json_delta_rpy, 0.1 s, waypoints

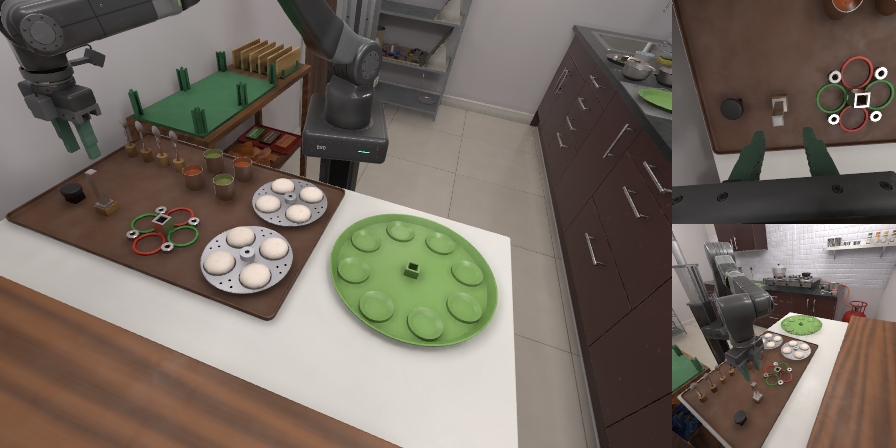R 525 -515 166, 0 0 -100, 29 96 0, 40. Base. Camera 1092 -43 552, -74 4 -67, -4 99 10

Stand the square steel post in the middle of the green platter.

{"arm": {"position": {"x": -1.7, "y": -7.0, "z": -59.0}, "rotation": {"roll": -0.1, "pitch": -0.1, "yaw": 0.6}}, "base": {"forward": 0.5, "left": -0.2, "turn_left": 0.0}}
